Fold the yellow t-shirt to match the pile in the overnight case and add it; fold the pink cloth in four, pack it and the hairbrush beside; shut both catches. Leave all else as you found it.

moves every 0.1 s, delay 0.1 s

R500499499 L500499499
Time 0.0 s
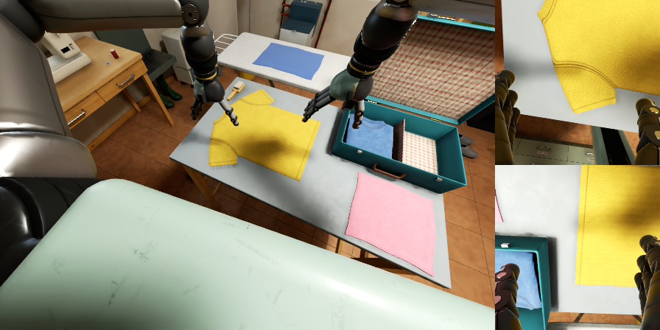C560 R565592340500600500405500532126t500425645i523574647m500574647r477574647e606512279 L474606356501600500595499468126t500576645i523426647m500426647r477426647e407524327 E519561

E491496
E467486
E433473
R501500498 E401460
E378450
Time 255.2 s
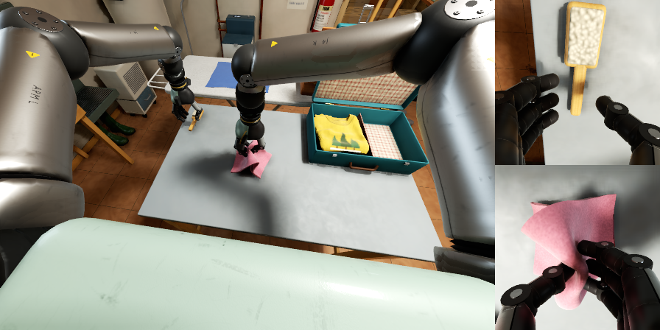C558 R504621340500600500404500527008t500489644i523509645m500515646r477509646e566525309 L437631394500600501598500483040t500530645i523472646m500472647r477472646e419532324 E508558

hold
Rr500497499
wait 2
R501497499i500497499
R501495499
R501493499
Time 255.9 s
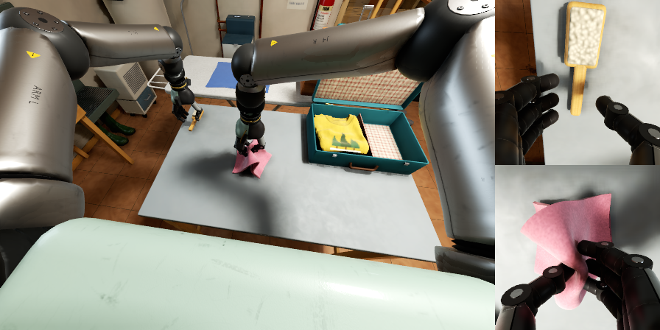C558 R504621340500600499404500527008t500488644i523509645m500515647r477509646e566523308 L437631394500600501598500483040t500530645i523472646m500472647r477472646e419532324 E508558

R501491499
R500489499
R500488499
R501488498e498491497
R501487499e497487495
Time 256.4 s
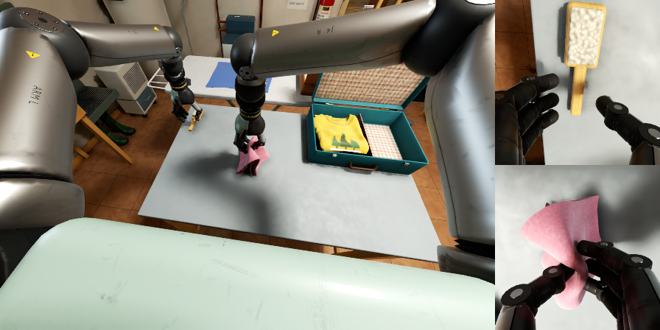C558 R503616340500600500404500527008t500488644i523509645m500515647r477509646e566521307 L437631394500600501598500483040t500530645i523472646m500472647r477472646e419532324 E508558

R501487499e497488495
R501488499e497490496
R501489499500501500500e498492497
R501490499
R500493498
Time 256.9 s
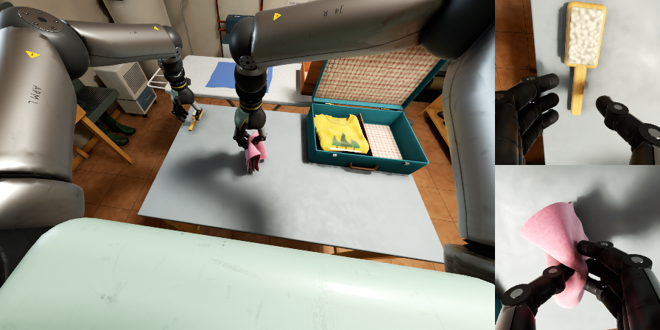C558 R504610340500600500404500527008t500488644i523509645m500515647r477509646e565514305 L437631394500600501598500483040t500530645i523472646m500472647r477472646e419532324 E508558

R501495499
R501496499
R501498499
R501499499501500500500
hold
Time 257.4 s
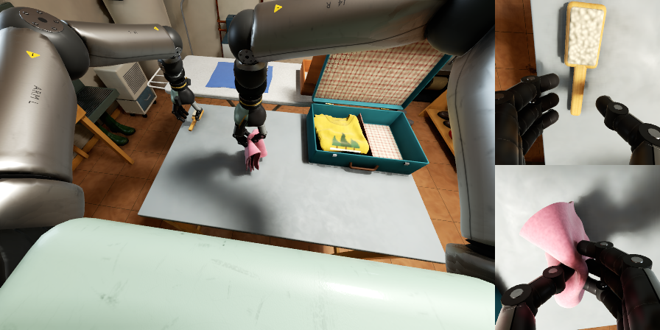C558 R503608340500600500404500528008t500488644i523509645m500515647r477509646e565513304 L437631394500600501598500483040t500530645i523472646m500472647r477472646e419532324 E508558

hold
hold
hold
R501499498
hold
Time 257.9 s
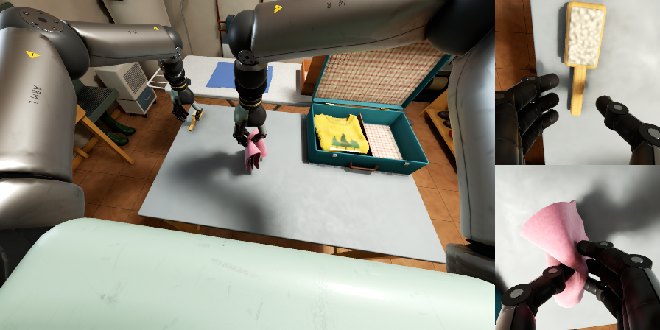C558 R503608340500600500404500527008t500488644i523509645m500515647r477509646e565513304 L437631394500600501598500483040t500530645i523472646m500472647r477472646e419532324 E508558

hold
hold
hold
hold
hold
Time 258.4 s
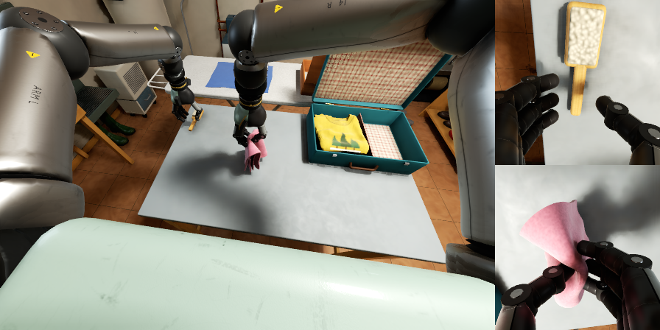C558 R503608340500600500404500527008t500488644i523509645m500515647r477509646e566513304 L437631394500600501598500483040t500530645i523472646m500472647r477472646e419532324 E508558

hold
hold
hold
hold
L501500499
